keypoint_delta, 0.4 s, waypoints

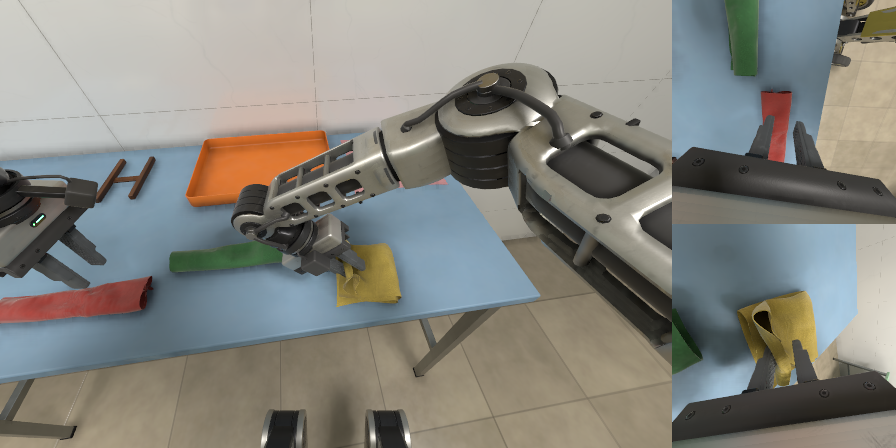R 30 416 258, 67 75 3, 74 -67 3, 24. L -362 324 197, 0 100 0, -3 0 -100, 28. Base. Head 0 49. Camera 444, 0 75 66, 100 0 0

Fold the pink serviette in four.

R468493442498503500498504500 L500500500 B500500500 E500500
